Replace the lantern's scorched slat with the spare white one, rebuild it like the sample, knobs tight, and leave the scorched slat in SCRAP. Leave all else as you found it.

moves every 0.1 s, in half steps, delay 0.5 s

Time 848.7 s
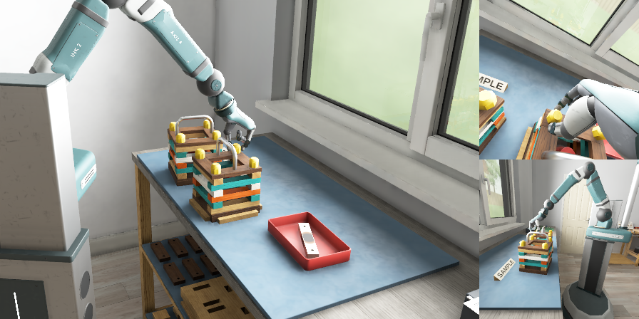C523 R502636601485598514596511525014t510525624i516565625m506544565e427521551

R496500502m500500505
R501500502499498498500i499501500m500500502
Rm500500502
R498500501500500500500
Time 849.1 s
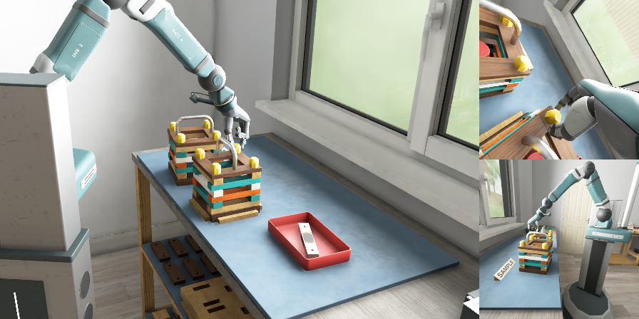C523 R502636601508597479565511575017t510523624i516567625m506543566e426522553

hold
R500500500t501500500
Rt501511500i501490500
Rt501505499i501495499
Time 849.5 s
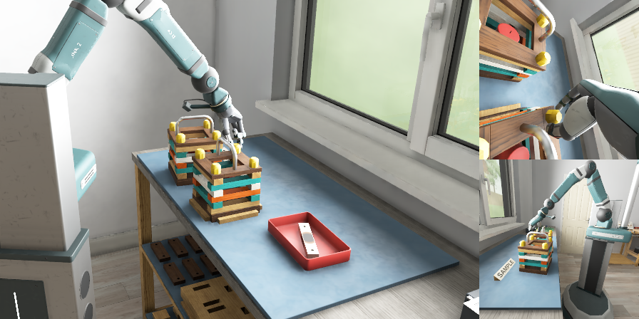C523 R502636601523594474549512586018t514523624i515569625m506543573e425521553

R498500501t501513497i502488497m500500498
Rt502520493i503483493m500500497
R503500501507514508500t503523493i503481493m500500497
R506498499516540521500t503524492i503480493m500500497
R508496498523556529500m500500497
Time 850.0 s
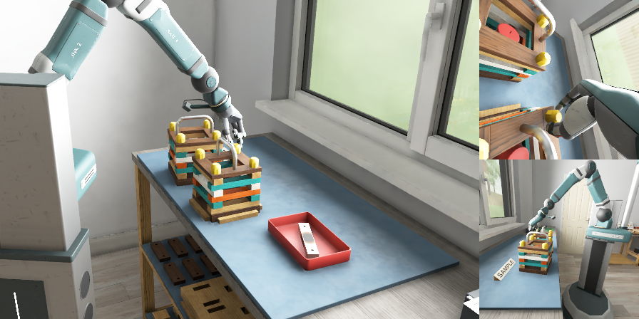C523 R502636601523594474549512587014t515526625i515566625m506543574e425521554

R507498496526564527500m500500497
R508498493529566523500m500500497
R507498492529566520500t509524492m500500497
R506498490532566517500
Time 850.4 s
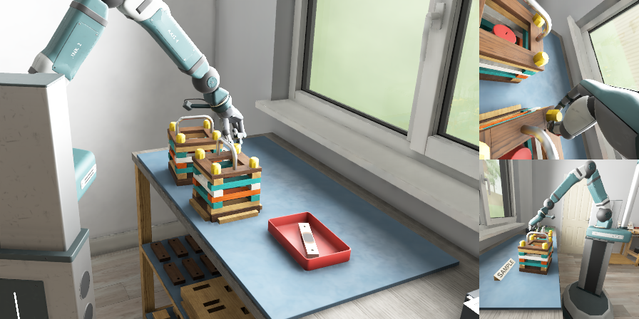C523 R502636601517595475555512583011t514528624i516564624m507543571e425521553

R505498488535566513500t514523492m500500497
R504498486529552507500t507512497i500491497m500500499
R503498489515526503500t499500500i499500500m500500501
R503500494493490499500t493497500i500503500
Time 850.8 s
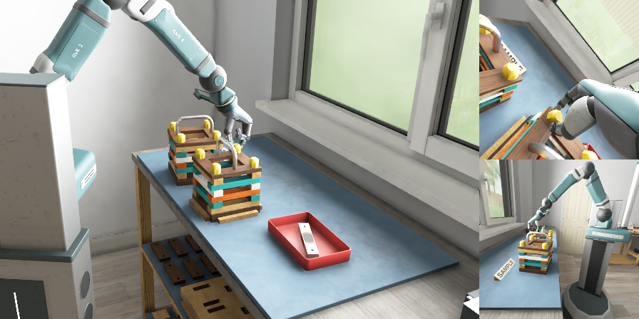C523 R502636601490599494585512551010t508528623i518563624m507543567e427522553

R501502502468448492500t494496500i500503500
R498500505456420483500
R494498510457412476500
R491500509460412469500
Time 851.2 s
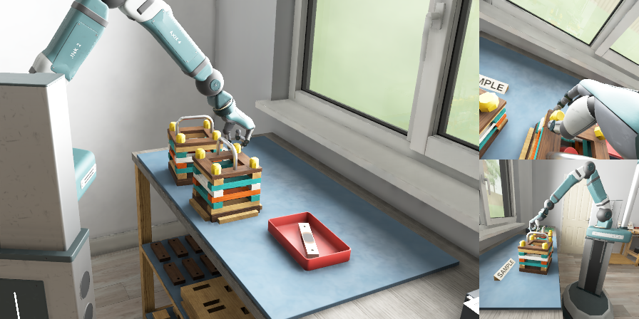C523 R502635602485597521598512516009t514529623i518562624m507543564e426521551

R489502506464414463500
R490502503474434469500
R495500503487468484500
hold
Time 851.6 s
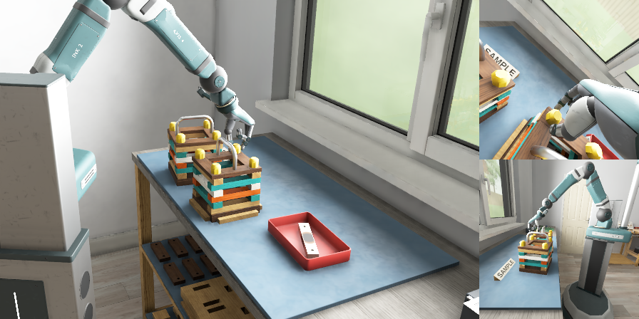C523 R502635601491599493585511552015t507525623i518566624m507543566e427522552

hold
hold
Rt502498500m500500502
Rt502497500i500502500
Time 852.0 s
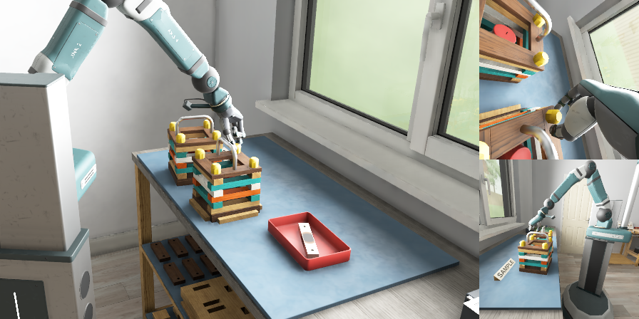C523 R502636601523594474549512586015t507525623i518566624m507543566e425521553

hold
R500496500t502498500i499502500m500500502
R500480500t504500501i498502501m500500504
R497460499t505494501i498509501m500500505
R489438501503502501500t504486501i499517501
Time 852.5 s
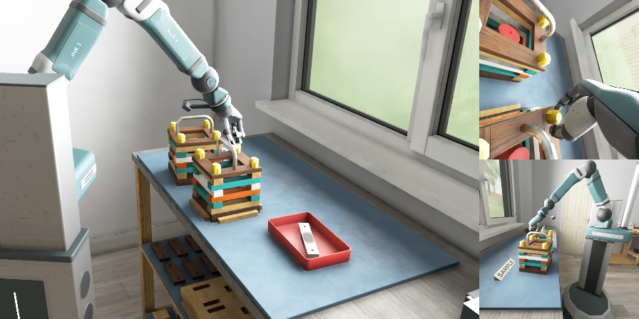C523 R501636601523594474549512587016t508524623i518566624m507543567e425521554

R478424505505506502500i499515500m500500503
R454426512510510506500t501491500
R433434516514514508500t501497500
R425440516517518511500
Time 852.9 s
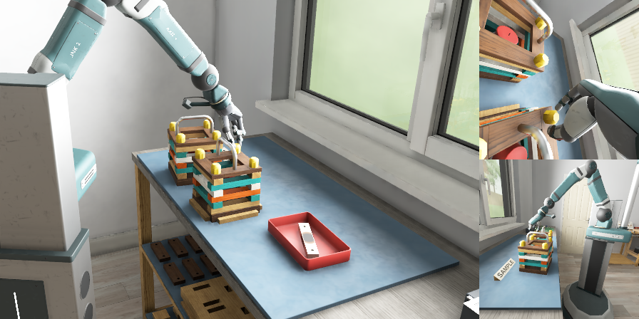C523 R502633601523594474549512587019t511522624i516569625m507543570e424520553

R421440514517518511500
R422440511517518511500
R421440507517518514500
R425442505517516514500
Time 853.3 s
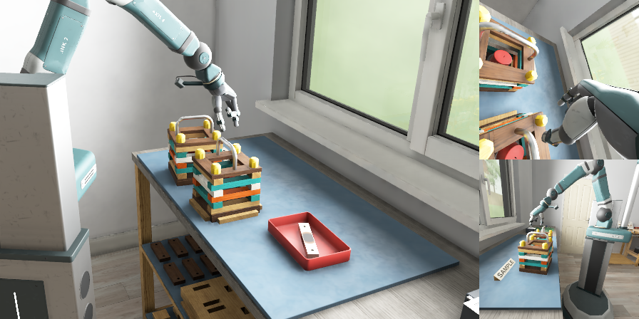C523 R494618603519596478553509584040t514509625i515585625m507543574e414515548

R431446504516516512500
R444456501512512509500
R460470502507508508500
R480484502503504505500
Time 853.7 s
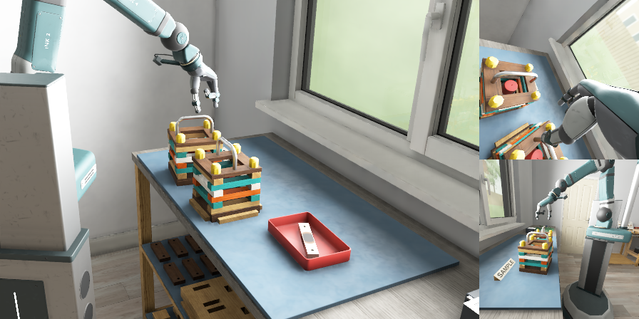C523 R477605606510599489563502577041t515508625i515585625m507543574e399509539

R494496501501502502500
hold
hold
hold
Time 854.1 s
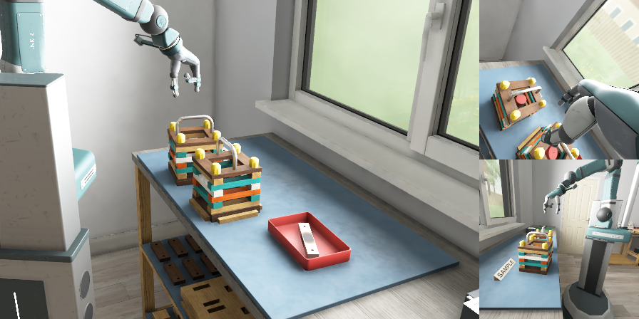C523 R463594606502600499571499571041t515508625i515585625m507543574e386508529

hold
hold
hold
hold
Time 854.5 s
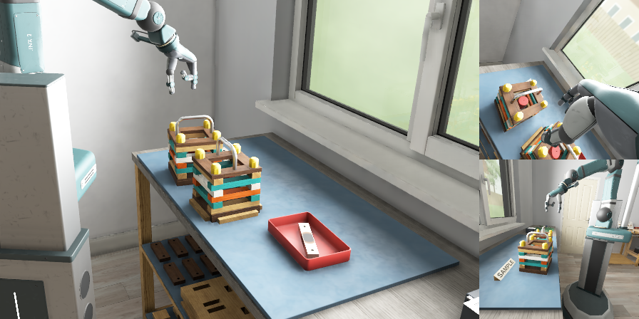C523 R462593606500600500572500569041t515508625i515585625m507543574e384508527

hold
hold
hold
hold
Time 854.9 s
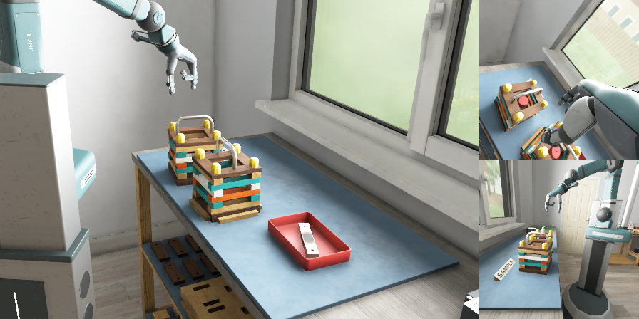C523 R462593606500600500572500570041t515508625i515585625m507543574e384508527

hold
hold
hold
hold
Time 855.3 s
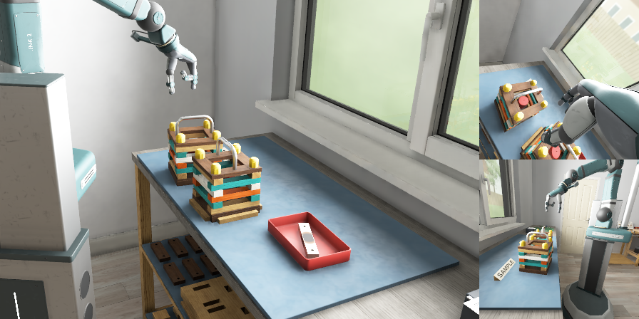C523 R462593606500600500572500570041t515508625i515585625m507543574e384508527

done
